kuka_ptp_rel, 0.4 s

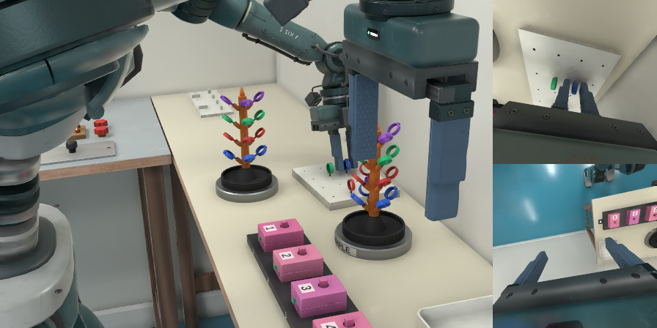R joints 1 102 14 126 -72 95 -142, 315 -362 324, 0 0 -100, 0 100 0, 110. L joints 80 34 -119 45 -53 59 92, 580 317 36, 2 -26 -96, 100 5 1, 20. Torso joints 478. Base. Camera 88 -767 515, 24 90 -37, 96 -27 -5

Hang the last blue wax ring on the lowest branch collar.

R: PTP_REL {A1 -0.05, A2 0.03, A3 0.01, A4 -0.03, A5 0.01, A6 -0.04, A7 -0.02}
L: PTP_REL {A1 -0.04, A2 -0.07, A3 0.03, A4 -0.09, A5 0.02, A6 0.03, A7 -0.01}
L: GRIP(6.7)
